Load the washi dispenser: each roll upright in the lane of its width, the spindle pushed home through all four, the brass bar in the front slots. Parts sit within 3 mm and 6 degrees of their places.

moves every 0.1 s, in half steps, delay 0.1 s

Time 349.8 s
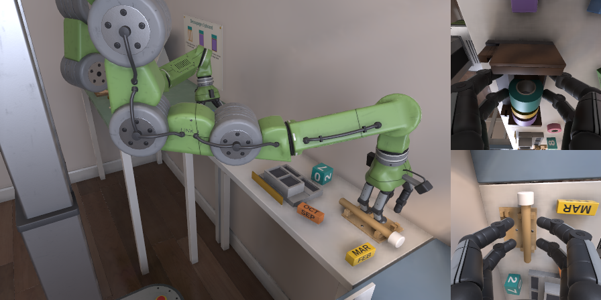C530 R596623398518598510415521452031t518476646i518523646m482523646r482477646e508569388 L490636542514596476587500550063t518539647i518461647m482467646r482533645e435579496

Lm500496500r500504501
Lm500495501r500505501
L497490499
L497460499m500497501
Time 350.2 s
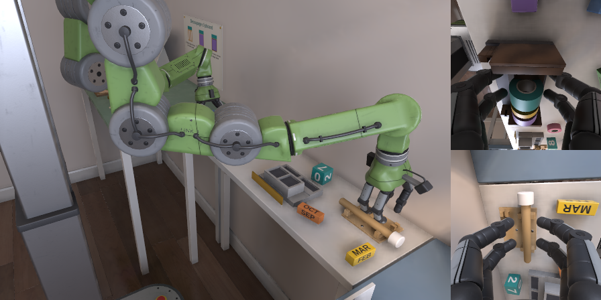C530 R596623398518598510415521452031t518476646i518523646m482523646r482477646e508569388 L490636542514596476587500550063t518540647i518461647m482463646r482537646e435579496

L502436496503502501500r500502500
L518434483512508500500m500499500r500501500
L533448466522516501500
L544466457526522501500
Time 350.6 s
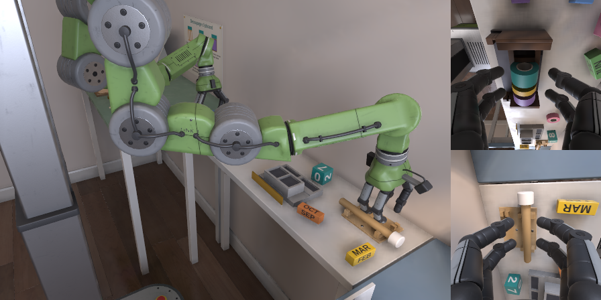C530 R596623398518598510415521452031t518476646i518523646m482523646r482477646e508569388 L493624540513597481588497547063t518540647i518461647m482461647r482539647e435575495

L548482455529524501500
L549490454531522500500
L547494453530522499500
L547496453530524499500
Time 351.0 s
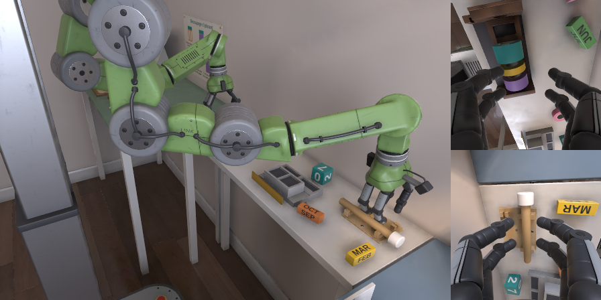C530 R596623398518598510415521452031t518476646i518523646m482523646r482477646e508569388 L503621531511599501595489530063t518540647i518461647m482461647r482539647e436576487

L548496455532524499500
L547496453532522499500
L547500453530522499500
L547500453530524499500
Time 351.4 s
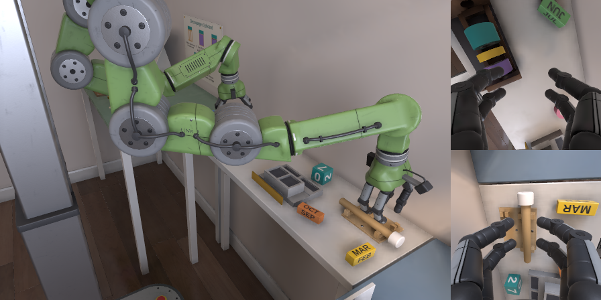C530 R596623398518598510415521452031t518476646i518523646m482523646r482477646e508569388 L514620522512597522598485510063t518540647i518461647m482461647r482539647e437578481

L548502455530524499500
L546502456530524499500
L545504454532524499500
L545504454532522499500
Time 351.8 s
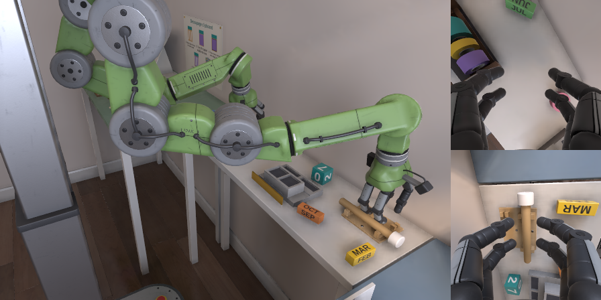C530 R596623398518598510415521452031t518476646i518523646m482523646r482477646e508569388 L524620513518590540598485490063t518540647i518461647m482461647r482539647e438580476

L545508454530522499500
L546508456530524499500
L546510456530524499500
L545510454531524498500
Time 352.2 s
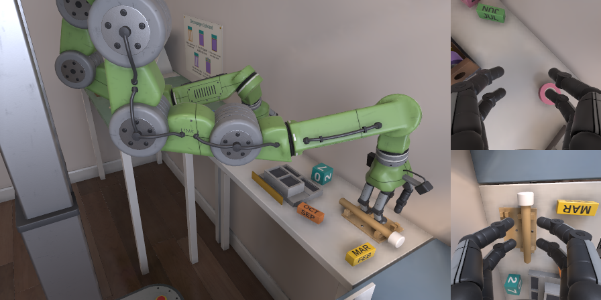C530 R596623398518598510415521452031t518476646i518523646m482523646r482477646e508569388 L535622504525579556595490471063t518540647i518461647m482461647r482539647e442582472

L545510454531524498500
L544512457530524499500
L540512462528522500500
L523508477516514500500
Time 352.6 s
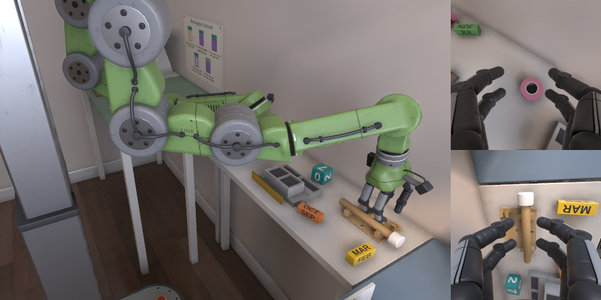C530 R596623398518598510415521452031t518476646i518523646m482523646r482477646e508569388 L545624495536565567589498454063t518540647i518461647m482461647r482539647e446584467

hold
hold
hold
hold
